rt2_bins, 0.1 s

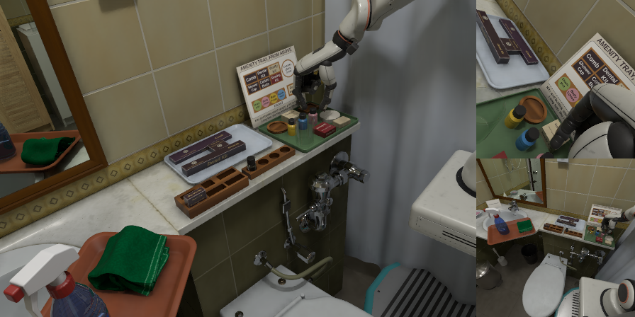R 561 22 67, 0 0 -100, 93 37 0, 19, tips 21 38 177, 21 95 179, 9 61 105, -14 57 94, -30 55 85. Base. Camera -34 878 577, 63 -55 -55, -71 -69 -12

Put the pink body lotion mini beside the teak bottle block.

0 128 128 125 128 128 128 221 128 128 128 128 128 128 128 128 128 128 128 128 128 128 128 128 128 128
